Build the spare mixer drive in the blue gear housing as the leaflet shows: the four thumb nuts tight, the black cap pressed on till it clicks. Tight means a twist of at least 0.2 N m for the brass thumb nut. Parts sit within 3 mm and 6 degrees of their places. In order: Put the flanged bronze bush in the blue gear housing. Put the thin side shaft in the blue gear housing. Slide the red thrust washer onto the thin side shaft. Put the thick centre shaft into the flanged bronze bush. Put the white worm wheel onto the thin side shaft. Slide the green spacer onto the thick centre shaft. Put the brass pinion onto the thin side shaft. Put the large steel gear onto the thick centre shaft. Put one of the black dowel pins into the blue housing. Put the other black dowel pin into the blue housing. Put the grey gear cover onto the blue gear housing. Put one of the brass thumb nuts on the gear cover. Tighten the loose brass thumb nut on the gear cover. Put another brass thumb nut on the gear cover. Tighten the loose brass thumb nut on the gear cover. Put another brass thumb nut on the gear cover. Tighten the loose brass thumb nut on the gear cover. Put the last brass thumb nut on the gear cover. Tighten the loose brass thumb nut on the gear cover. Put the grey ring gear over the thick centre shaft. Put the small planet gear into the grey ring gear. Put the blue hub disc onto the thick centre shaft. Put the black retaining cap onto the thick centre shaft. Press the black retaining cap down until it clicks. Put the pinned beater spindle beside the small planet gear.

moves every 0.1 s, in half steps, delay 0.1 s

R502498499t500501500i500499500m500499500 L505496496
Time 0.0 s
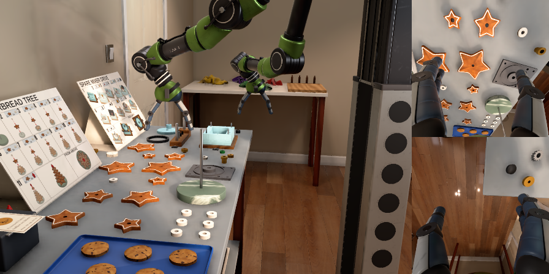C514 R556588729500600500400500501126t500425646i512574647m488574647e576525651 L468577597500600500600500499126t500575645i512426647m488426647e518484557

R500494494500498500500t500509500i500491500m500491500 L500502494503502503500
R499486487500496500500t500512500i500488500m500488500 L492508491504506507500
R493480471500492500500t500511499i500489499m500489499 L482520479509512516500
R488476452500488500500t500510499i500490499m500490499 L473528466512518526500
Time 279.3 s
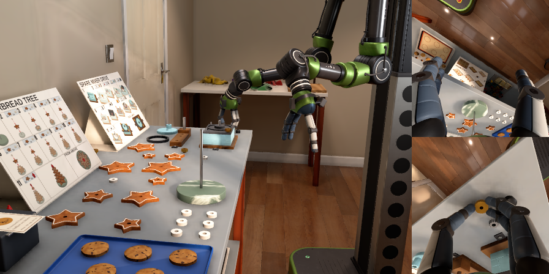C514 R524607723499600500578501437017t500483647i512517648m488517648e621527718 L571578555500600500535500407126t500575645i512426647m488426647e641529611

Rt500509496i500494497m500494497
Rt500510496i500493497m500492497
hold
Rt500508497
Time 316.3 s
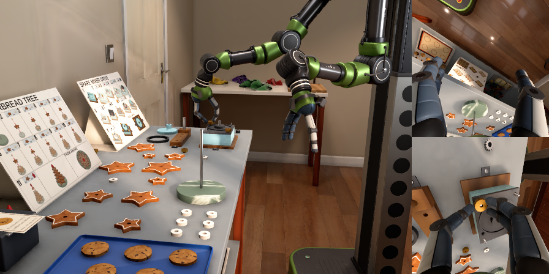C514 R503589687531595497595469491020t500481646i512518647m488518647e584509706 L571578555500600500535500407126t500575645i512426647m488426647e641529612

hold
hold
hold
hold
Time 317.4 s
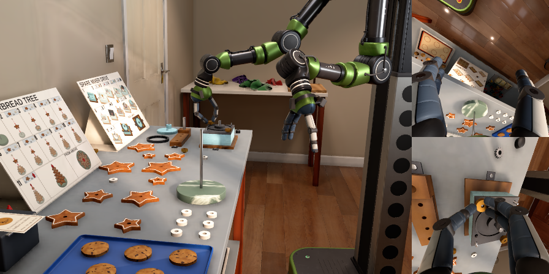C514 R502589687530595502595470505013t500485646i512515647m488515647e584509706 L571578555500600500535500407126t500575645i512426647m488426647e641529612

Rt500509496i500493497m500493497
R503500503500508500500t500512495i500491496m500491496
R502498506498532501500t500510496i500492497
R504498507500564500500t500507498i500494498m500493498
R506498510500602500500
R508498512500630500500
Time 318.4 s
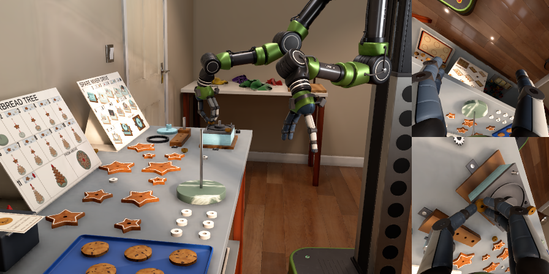C514 R503589688520595476563469429011t500485645i512514647m488514647e586510707 L571578555500600500535500407126t500575645i512426647m488426647e641529612

R514498504502656499500m500491496
R514498501502656499500
R514498498502656499500t500510496
R514498495502656499500
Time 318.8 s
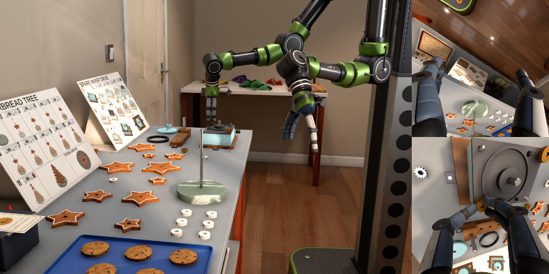C514 R505589688495595469485469406011t500486645i512514647m488515647e588512708 L571578555500600500535500407126t500575645i512426647m488426647e641529612

R512498492500656497500
R511498491500656497500
R508498491500656497500
R505498490499656498500
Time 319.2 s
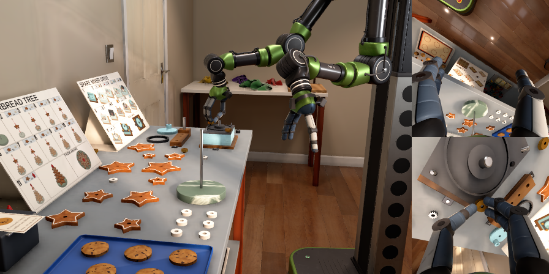C514 R506589687473595484419469451011t500486645i512514647m488514647e589512707 L571578555500600500535500407126t500575645i512426647m488426647e641529611

R504498489499658498500
R501498489499658498500
R496498490497658500500
R495498491497656500500
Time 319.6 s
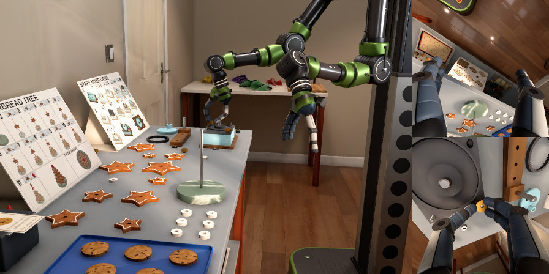C514 R506590686471595511410469531011t500486645i512514647m488514647e588512706 L571578555500600500536500407126t500575645i512426647m488426647e641529611

R492498494497658500500
R490498495497658500500
R490498498497658503500
R490498501497658503500
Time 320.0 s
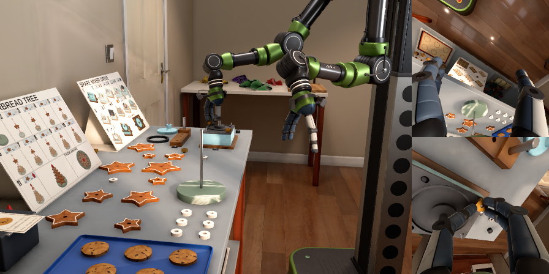C514 R505590685490595529466469589011t500486645i512514647m488514647e586510706 L571578555500600500536500407126t500575645i512426647m488426647e641529611

R490498504498656504500
R490498506500656503500
R492498509500656503500
R492498509498642504500
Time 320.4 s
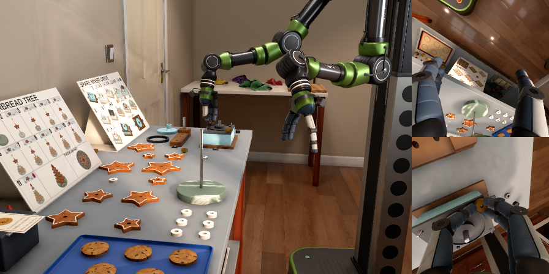C514 R503590685516595527546469583011t500485645i512513647m488514646e585509705 L571579555500600500535500407126t500575645i512426647m488426647e641529612

R495498507498600504500
hold
hold
hold
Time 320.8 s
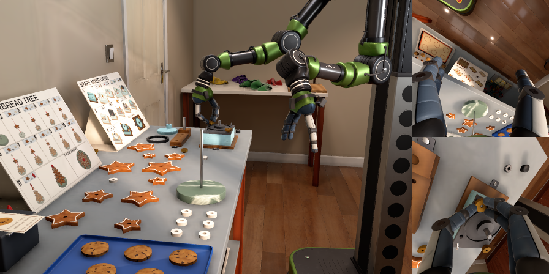C514 R503590686528595512587470540011t500485645i512513647m488514646e584509706 L571578555500600500535500406126t500575645i512426647m488426647e641529612

hold
Rt500510497m500492497
Rt500508498i500495498m500494498
R501498502
Rm500494498
R500498503
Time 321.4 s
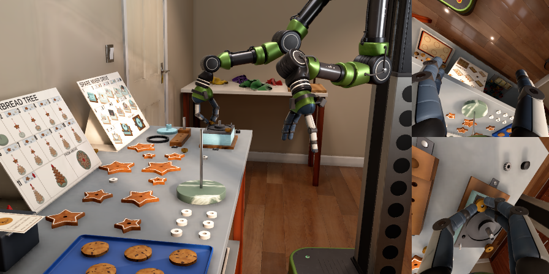C514 R502590686528595512588470538011t500486645i512514647m488515647e584509706 L571578555500600500535500407126t500575645i512426647m488426647e641529612

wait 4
Rt500503498i500497498m500496498
Rt500498499i500501499m500500499
R503498503t500495501i500503500m500502500
Rt500495501i500503500m500503500
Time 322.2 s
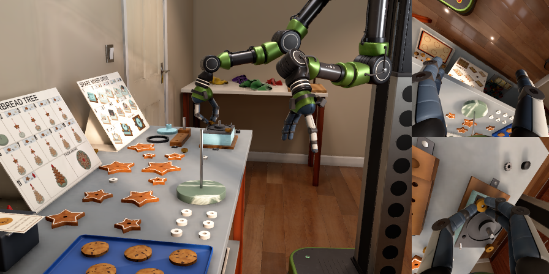C514 R502590686528595512588470537013t500485645i512515646m488516647e584509706 L571578555500600500536500407126t500575645i512426647m488426647e641529611

hold
R503500500500492500500m500501500
R504498499500468500500
R506498495500438500500
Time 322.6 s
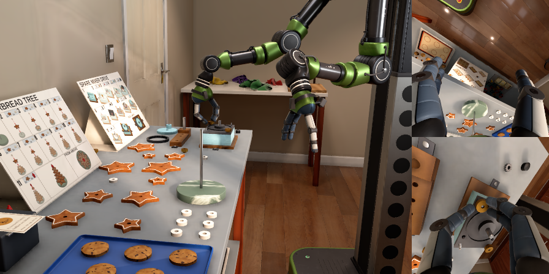C514 R502590686527595512587470539020t500481646i512518647m488518647e584509706 L571578555500600500535500407126t500575645i512426647m488426647e641529612

R509498495500402500500
R512500492500378500500
R513498494500362500500
R512498495498356501500
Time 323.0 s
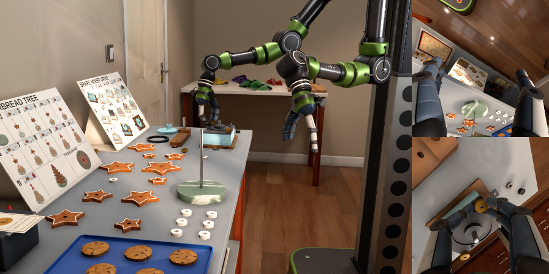C514 R503590686518595525555469578020t500481646i512518647m488518647e585509706 L571578555500600500535500407126t500575645i512426647m488426647e641529612

R511498498497354500500
R513498499497354500500
R515500502499354498500
R517502504499352498500t500499500
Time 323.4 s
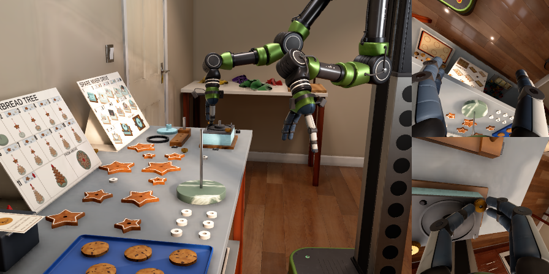C514 R504589685493595530481469593019t500482645i512518647m488518647e586511706 L571578555500600500535500407126t500575645i512426647m488426647e641529612

R515502508500352497500
R512502511500354497500t500498500
R509500513500354497500
R508500515502354499500
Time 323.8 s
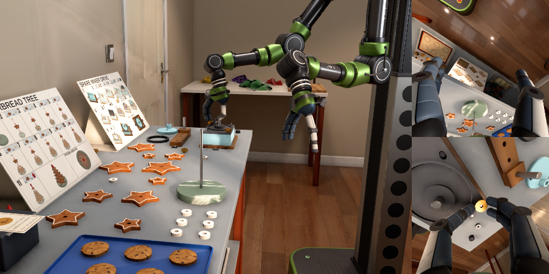C514 R505589686473595515419469549019t500482645i512518647m488518647e588512706 L571578555500600500536500407126t500575645i512426647m488426647e641529612

R506500516502354499500
R503500513502354499500
R501498513502354499500
R499498511502354499500t500501500
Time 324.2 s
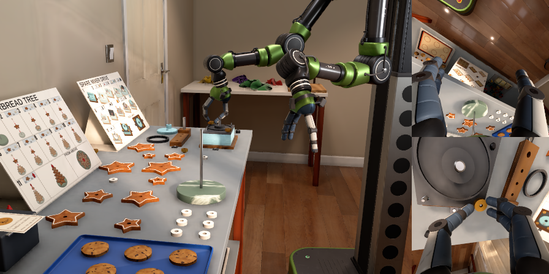C514 R505590687470595491408469474021t500480645i512518647m488518647e588512707 L571578555500600500535500407126t500575645i512426647m488426647e641529611

R496498511502354499500
R495498510502354499500
R494498508503352500500
R494498508503366500500
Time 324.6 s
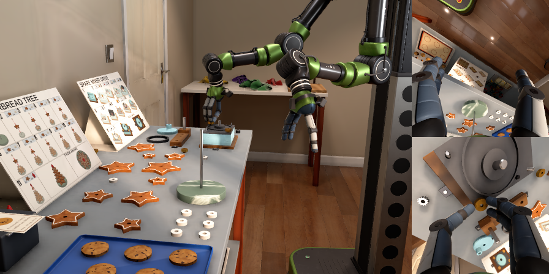C514 R505590688486595472456469416020t500481645i512518647m488518647e587511707 L571578555500600500535500407126t500575645i512426647m488426647e641529612

R497498505503408500500
hold
R501498502501482502500
hold
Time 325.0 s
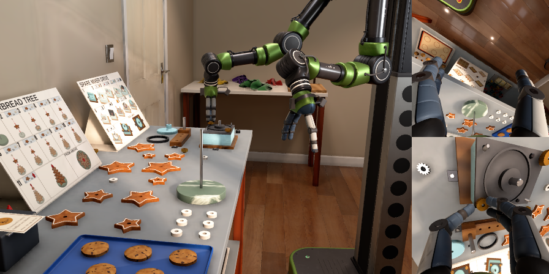C514 R504589689501595470501470405020t500481645i512518647m488518647e586510707 L571578555500600500535500407126t500575645i512426647m488426647e641529612

hold
R504500502t500501500i500499500m500498500
Rt500504500i500495500m500495500
Rm500495500
Rt500504500i500495500m500494500
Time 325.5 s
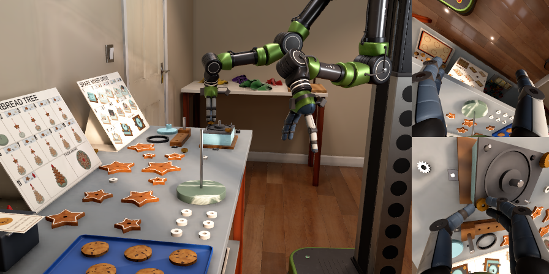C514 R504590689501596471503471405017t500482645i512517647m488517647e586511707 L571578555500600500535500407126t500575645i512426647m488426647e641529612

Rt500504500i500500499m500494499
Rt500504500m500499499
Rt500506498i500493498m500493497
Rt500515492i500485495m500484493
Rt500524486i500477490m500476489
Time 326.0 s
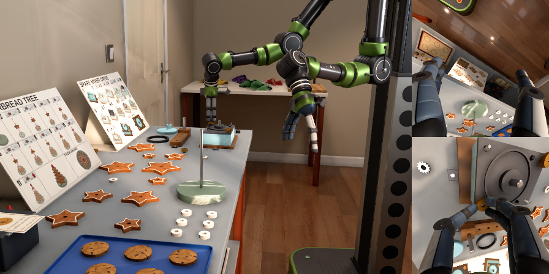C514 R504590689501596470503470405012t500487646i512516646m488515647e586511707 L571578555500600500536500407126t500575645i512426647m488426647e641529611

R504498502500514500500t500524485i500476489m500475488
R506500500500532500500t500519489
R507500499500562500500
R510500499500590500500
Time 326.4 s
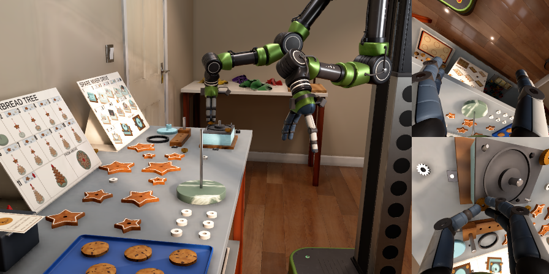C514 R504589689499596471497471404006t500492642i512516647m488515648e587511707 L571578555500600500535500407126t500575645i512426647m488426647e641529611

R511500498500610500500
R512500495500618500500
R510500494499622498500
R508500493497624500500
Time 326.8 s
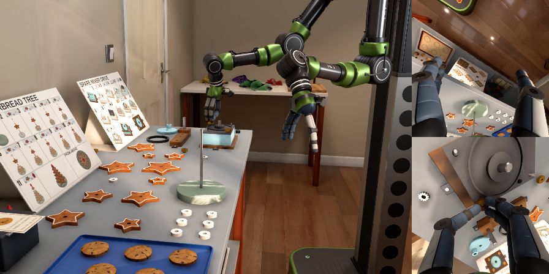C514 R505589689483596476448470420006t500492642i512516647m488515648e588512707 L571578555500600500535500407126t500575645i512426647m488426647e641529612

R506500492497624500500
R505500490500624500500
R502498490500624500500
R499498490498624501500
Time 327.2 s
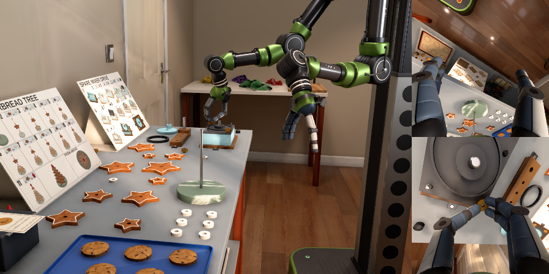C514 R506590687471595491409470471006t500492642i512516647m488515648e588512707 L571578555500600500536500407126t500575645i512426647m488426647e641529611

R498500491498624501500
R495500491498624501500
R495500494497598500500
R497498497498562501500
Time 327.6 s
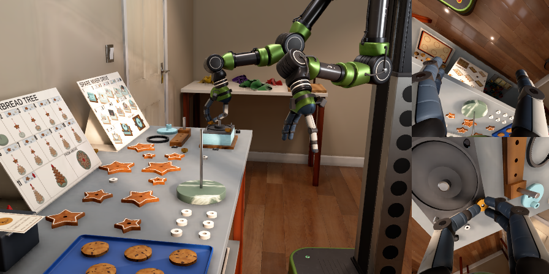C514 R506589686473595512411470534006t500492642i512515647m488515648e588511706 L571578555500600500536500407126t500575645i512426647m488426647e641529611

hold
R500500503
hold
hold
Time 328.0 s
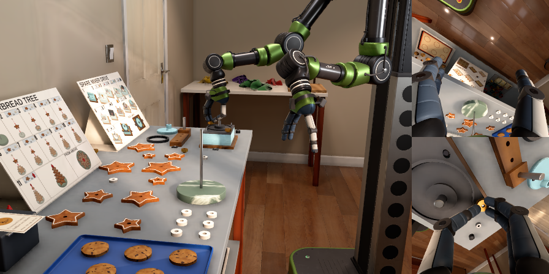C514 R506589685477596518422471556006t500492641i512515647m488516648e587511706 L571578555500600500536500407126t500575645i512426647m488426647e641529611

Rt500517491i500478489m500476488
Rt500509496i500486493m500484492
Rt500494502i500498498m500497497
Rt500486504i500505499m500505498
Rt500484505i500507500m500506499
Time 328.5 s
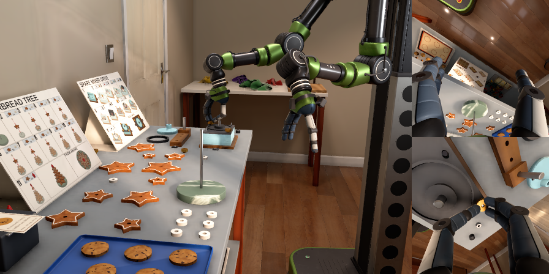C514 R506589685477596518423471556006t500492641i512515647m488515648e587511706 L571578555500600500535500407126t500575645i512426647m488426647e641529611

R503502503498502501500t500484504
Rt500493502i500503500
Rt500494502m500501500
R503502500500494500500
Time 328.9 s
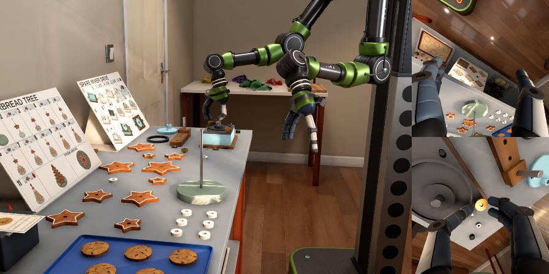C514 R506589686477596518424470558024t500479645i512521647m488521646e587511706 L571578555500600500535500406126t500575645i512426647m488426647e641529612

R501500502499480498500t500494502
R503500503497458497500
R502496509498426494500
R504494510498398491500t500494501
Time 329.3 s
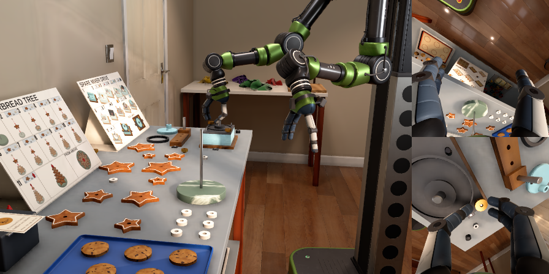C514 R506589686476596515419471551025t500478645i512521646m488521646e587511706 L571578555500600500535500407126t500575645i512426647m488426647e641529611

R502490511498380489500
R499488511500372484500
R498484510503370482500t500501500
R498482507507370481500t500504499
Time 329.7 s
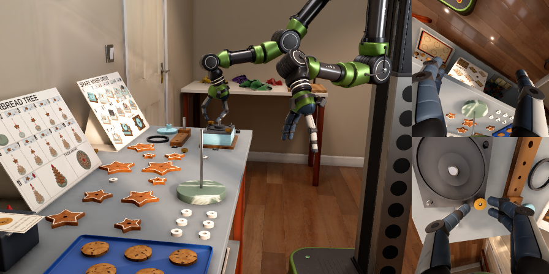C514 R505588687478597497404477486031t500473646i512521646m488521646e583508706 L571578555500600500535500407126t500575645i512426647m488426647e641529611

R498480504511370479500
R497480503514370483500t500503499
R497480500517370486500
R498484501518370490500
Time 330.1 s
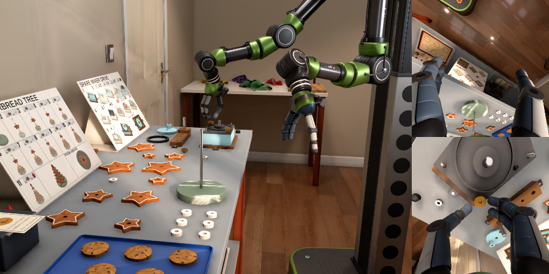C514 R504585688492599491436488424027t500477645i512521646m488521646e577503702 L571578555500600500535500407126t500575645i512426647m488426647e641529612

R499484498516368494500
R500488500514368498500
R503490500511368501500
R504492502510382502500
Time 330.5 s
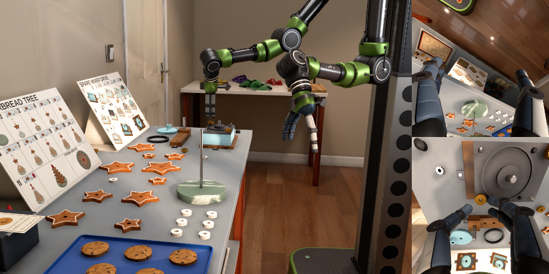C514 R504583687500600497504497400026t500477645i512521646m488521646e583506699 L571578555500600500535500407126t500575645i512426647m488426647e641529612

R503494503507418502500
hold
hold
hold
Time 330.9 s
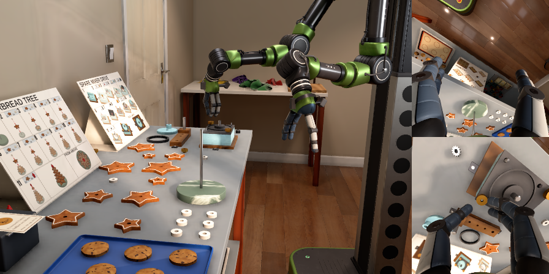C514 R504582687500600500546500411026t500477645i512521646m488521646e592513701 L571578555500600500536500407126t500575645i512426647m488426647e641529612

hold
R505488503 L501486502500502500500
R508474506498502501500 L503470503500504500500
R514458519498506501500 L499446508500508500500
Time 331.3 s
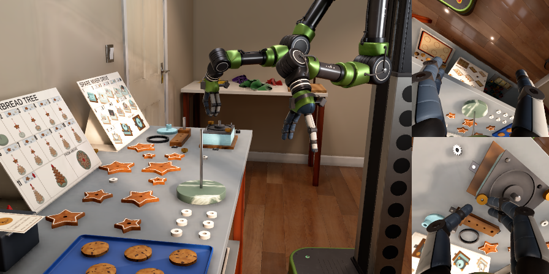C514 R504582687500600501547500412026t500477645i512521646m488521646e592514702 L571578555500600500535500406126t500575645i512426647m488426647e641529611

R523446536500508500500 L496424517500512500500
R537440561500514500500 L489404536500518500500
R550440581500518500500 L482394553500524500500
R561446600500522500500 L477406568500524500500
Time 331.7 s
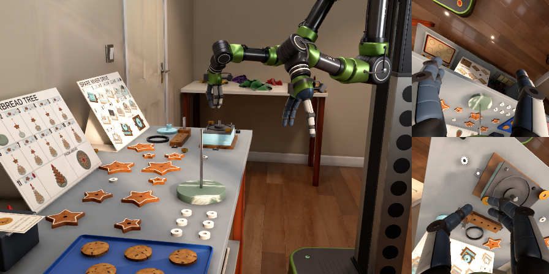C514 R508573694500600500542500409026t500477645i512521646m488521646e596517704 L569565558500600500528500404126t500575645i512426647m488426647e641529611

R569452612500526500500 L475426572500522500500
R574462618502528499500 L477452562
R576468620502528499500 L482474550501510502500
R577476621500528497500 L489488530
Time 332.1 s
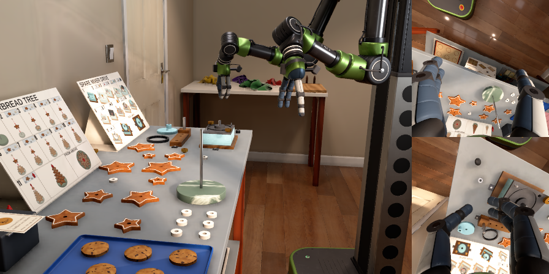C514 R518566712499600500529500404026t500477645i512521646m488521646e606522712 L565554569500600500517499401126t500575645i512426647m488426647e640529610

R577480621499528498500
R576488620500526500500
R572494615502524499500
R563502602502520499500
